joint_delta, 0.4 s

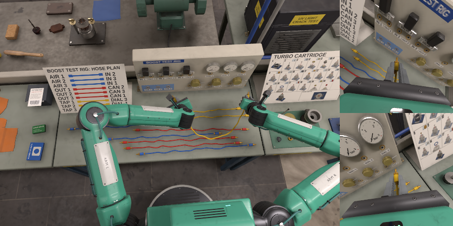R joints 99 66 -113 122 -144 64 -83, 625 -358 209, 73 -16 -67, -33 -93 -14, 13. L joints 108 14 -117 109 -128 77 -50, 632 19 230, 73 11 -68, 33 -92 20, 13. Torso joints 740. Base. Camera 152 86 1270, 37 -3 -93, -8 -100 0

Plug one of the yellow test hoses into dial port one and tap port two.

R471508496478474362436487 L479430527434456404435487 B500500500
